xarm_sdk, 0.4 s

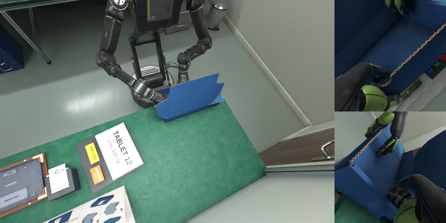R 575 -152 871, 40 2 -92, 5 100 4, 31, tips 15 24 124, 22 70 125, 4 70 125, -12 70 122, -28 72 109. L 458 27 820, -9 1 -100, -98 15 9, 50, tips 25 -42 125, 22 -106 124, 5 -110 122, -12 -107 122, -28 -104 103. Base. Camera 917 -349 1740, -32 23 -92, 37 92 10
right.set_servo_cartesian([574.6, -152.1, 870.5, 177.5, 23.6, 176.1])
right.set_gripper_position(273)
right.move_thumb(15.4, 24.2, 123.9)
right.move_index(21.7, 70.1, 125.5)
right.move_middle(3.8, 69.9, 125.4)
right.move_ring(-12.3, 69.9, 121.8)
right.move_little(-27.5, 72.0, 109.3)
left.set_servo_cartesian([458.2, 26.9, 819.9, 174.9, -0.3, -98.6])
left.set_gripper_position(447)
left.move_thumb(24.9, -42.4, 124.7)
left.move_index(21.5, -105.6, 124.3)
left.move_middle(5.0, -110.1, 122.3)
left.move_ring(-12.5, -107.1, 121.5)
left.move_little(-28.4, -103.8, 102.6)
base.move(0.0, 0.0, 0.0)

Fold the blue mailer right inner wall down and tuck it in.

right.set_servo_cartesian([572.9, -139.8, 902.9, 171.9, 14.5, 163.3])
right.set_gripper_position(275)
right.move_thumb(15.5, 23.8, 123.9)
right.move_index(21.6, 69.8, 125.5)
right.move_middle(3.8, 70.4, 125.0)
right.move_ring(-12.3, 70.8, 121.7)
right.move_little(-27.6, 72.4, 109.3)
left.set_servo_cartesian([452.7, 30.6, 803.7, 170.2, -0.1, -98.1])
left.set_gripper_position(314)
left.move_thumb(24.1, -46.3, 123.5)
left.move_index(20.6, -106.0, 124.3)
left.move_middle(4.4, -102.5, 127.2)
left.move_ring(-12.5, -106.9, 121.6)
left.move_little(-28.5, -105.0, 102.3)
base.move(-0.1, -0.1, 0.0)
